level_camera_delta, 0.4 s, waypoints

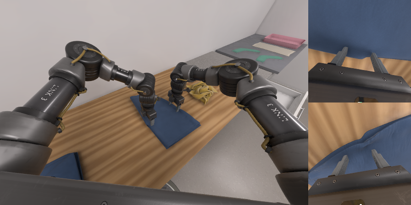R 141 569 474, 0 100 0, 52 0 -85, 71. L -33 570 366, 0 100 0, 53 0 -85, 70. Base. Head 5 48. Camera 736, 0 74 67, 100 0 0

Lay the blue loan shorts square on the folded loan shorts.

R500519501 L502519502 B500500500 E501500
